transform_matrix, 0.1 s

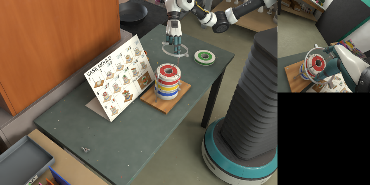R 547 -241 289, 7 15 -99, 39 91 16, 96, tips 15 -5 125, 24 105 125, 6 108 125, -10 40 66, -22 39 60. Base. Camera 1175 745 1148, -27 -64 -72, -92 39 0
matrix: -0.920 0.386 0.067 0.547 0.392 0.908 0.151 -0.241 -0.002 0.165 -0.986 0.289; gripper: 0.096; thumb: 0.015 -0.005 0.125; index: 0.024 0.105 0.125; middle: 0.006 0.108 0.125; ring: -0.010 0.040 0.066; little: -0.022 0.039 0.060
base: 0.000 0.000 0.000

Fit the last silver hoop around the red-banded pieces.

matrix: -0.931 0.362 0.057 0.570 0.366 0.925 0.105 -0.228 -0.015 0.118 -0.993 0.285; thumb: 0.017 -0.024 0.118; index: 0.024 0.106 0.124; middle: 0.006 0.123 0.120; little: -0.021 0.039 0.059
